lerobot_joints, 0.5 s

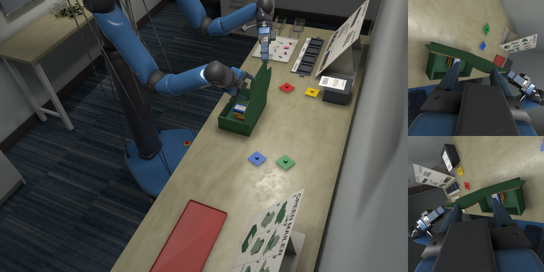R joints 5 23 99 43 -101 28, 605 -110 1089, 27 65 -71, -17 -69 -70, 70. L joints 3 23 99 42 -100 29, 606 98 1090, 28 -65 -71, 17 -70 70, 71. Torso joints 765. Base. Camera 968 -1069 1923, -36 58 -73, 89 44 -8
{"right_j1.pos": 4.8, "right_j2.pos": 23.3, "right_j3.pos": 98.8, "right_j4.pos": 43.0, "right_j5.pos": -101.2, "right_j6.pos": 28.3, "right_grip.pos": 75, "left_j1.pos": 3.3, "left_j2.pos": 23.2, "left_j3.pos": 99.1, "left_j4.pos": 42.2, "left_j5.pos": -100.1, "left_j6.pos": 29.2, "left_grip.pos": 75, "t1.pos": 764.9, "forward.pos": 0.0, "left.pos": 0.0, "turn_left.pos": 0.0}

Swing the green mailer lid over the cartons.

{"right_j1.pos": 5.3, "right_j2.pos": 15.8, "right_j3.pos": 107.0, "right_j4.pos": 43.0, "right_j5.pos": -102.4, "right_j6.pos": 28.8, "right_grip.pos": 74, "left_j1.pos": 3.3, "left_j2.pos": 15.5, "left_j3.pos": 107.6, "left_j4.pos": 41.9, "left_j5.pos": -101.1, "left_j6.pos": 30.2, "left_grip.pos": 75, "t1.pos": 764.0, "forward.pos": -0.1, "left.pos": 0.1, "turn_left.pos": 0.0}
